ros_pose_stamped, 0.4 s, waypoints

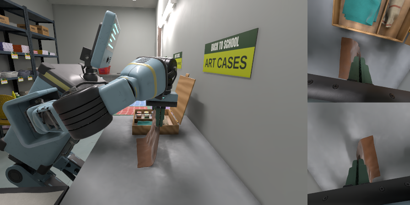R 501 -213 179, -6 6 -100, -99 -10 5, 2. L 477 9 178, -6 -3 -100, 99 11 -6, 2. Base. Camera 495 -791 398, -3 97 -23, 100 3 2
right_pose: {position: {x: 0.5010, y: -0.2127, z: 0.1791}, orientation: {x: -0.742, y: 0.669, z: 0.040, w: 0.001}}
right_gripper: {position: 0.0023}
left_pose: {position: {x: 0.4774, y: 0.0094, z: 0.1782}, orientation: {x: -0.667, y: -0.744, z: 0.032, w: 0.010}}
left_gripper: {position: 0.0023}
base: {forward: 0.0000, left: 0.0000, turn_left: 0.000}

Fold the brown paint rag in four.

right_pose: {position: {x: 0.5310, y: -0.2117, z: 0.1541}, orientation: {x: -0.734, y: 0.678, z: 0.023, w: 0.023}}
right_gripper: {position: 0.0000}
left_pose: {position: {x: 0.5074, y: 0.0104, z: 0.1532}, orientation: {x: -0.671, y: -0.741, z: 0.006, w: -0.008}}
left_gripper: {position: 0.0000}
base: {forward: 0.0001, left: 0.0002, turn_left: 0.000}
